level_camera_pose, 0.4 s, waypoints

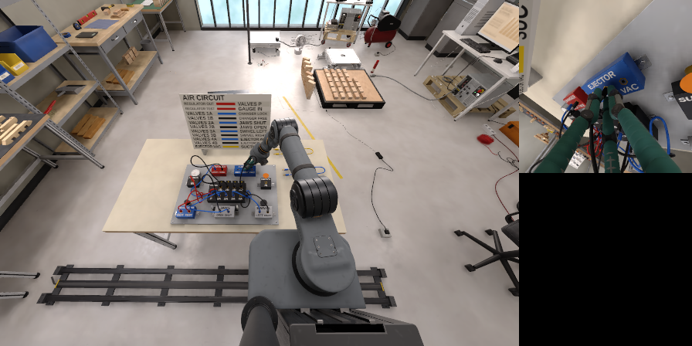R -84 908 628, -51 86 0, 86 51 3, 15. Base. Head 0 57. Camera 969, 0 84 54, 100 0 0
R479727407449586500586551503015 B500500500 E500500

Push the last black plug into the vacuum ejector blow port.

R479727407451587499587549503030
